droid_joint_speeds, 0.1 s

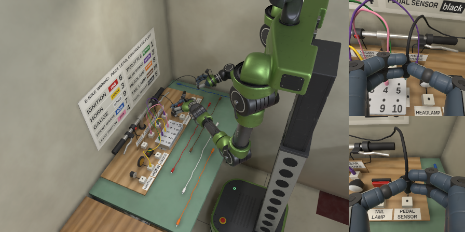R joints 39 -8 96 70 -81 14, 540 -361 178, 92 -1 -40, 2 -100 7, 3, tips 0 -9 127, 12 10 131, -12 12 132. L joints -39 0 89 21 -17 83, 579 -97 187, 92 -4 -39, -4 -100 1, 2, tips 0 9 127, 12 -9 131, -12 -11 132. Torso joints 765. Base. Camera -38 996 1390, 34 -61 -72, -90 -43 -7

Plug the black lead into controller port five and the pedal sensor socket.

[-0.01, 0.13, -0.48, 0.31, 0.07, -0.51, 1.00, 0.000, 0.000, 0.000, 0.000, 0.000, 0.000, 0.000, 0.000, 0.000, -0.10, 0.16, -0.58, 0.55, 0.79, -0.71, 1.00, 0.000, 0.000, 0.000, 0.000, 0.000, 0.000, 0.000, 0.000, 0.000, 0.000, 0.000, 0.000, 0.00]
